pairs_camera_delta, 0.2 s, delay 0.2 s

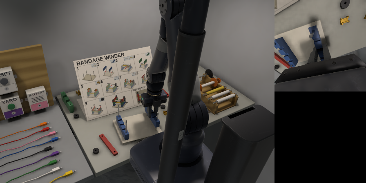R 72 108 1176, -3 81 59, 93 -18 30, 20. Base. Camera 851, 4 -81 -59

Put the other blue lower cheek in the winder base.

position x=-1 y=+25 z=+17 rotation rx=+0.1 ry=+0.1 rz=+0.2 grip=-20 | base forward=+0 left=+0 turn_left=+0.0
